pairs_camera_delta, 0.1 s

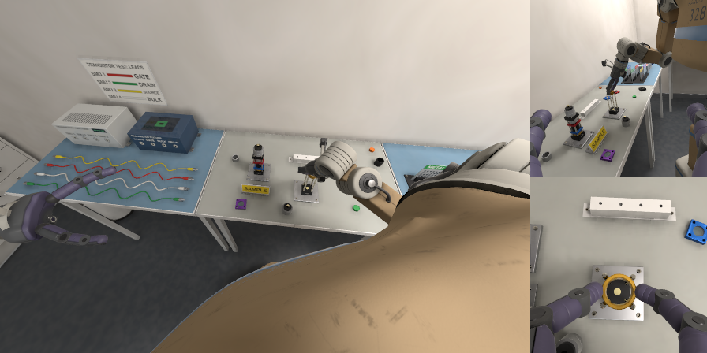R 173 -13 633, 5 10 99, 99 9 -6, 29, tips 0 -23 146, 0 23 146. L -318 51 348, 96 -19 22, 28 85 -46, 126, tips 0 75 146, 0 -74 147. Base. Camera 646, 0 -58 -81

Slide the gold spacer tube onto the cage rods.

R: position x=-1 y=+13 z=+18 rotation rx=+0.0 ry=-0.1 rz=+0.0 grip=-15 thumb thumb_x=+0 thumb_y=+8 thumb_z=-3 index index_x=+0 index_y=-13 index_z=-4 | L: position x=+0 y=+0 z=+0 | base forward=+0 left=+0 turn_left=+0.0
